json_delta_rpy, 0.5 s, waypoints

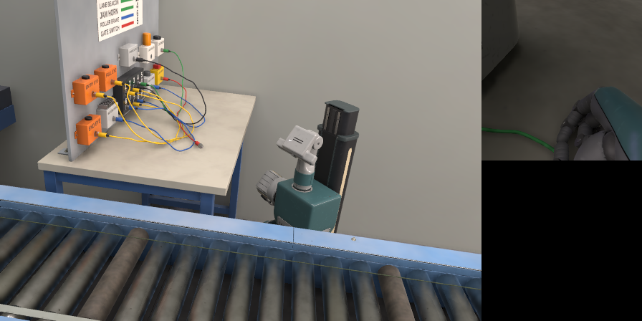R -45 -321 8, 2 51 -86, 100 -6 -1, 0, tips 18 39 106, 20 51 107, 6 43 68, -10 41 60, -22 40 55. Base. Camera 1139 989 1486, -56 -71 -43, -81 58 9

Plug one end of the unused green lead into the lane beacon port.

{"arm": {"position": {"x": 3.9, "y": 46.1, "z": -0.8}, "grip": 0.09, "thumb": {"thumb_x": 0.0, "thumb_y": -8.2, "thumb_z": 1.6}, "index": {"index_x": -2.2, "index_y": 13.4, "index_z": 0.7}, "middle": {"middle_x": 0.0, "middle_y": 0.0, "middle_z": 5.5}, "ring": {"ring_x": 0.1, "ring_y": 0.0, "ring_z": 3.9}, "little": {"little_x": 0.2, "little_y": -0.1, "little_z": 2.9}}, "base": {"forward": -0.2, "left": 0.1, "turn_left": 0.0}}
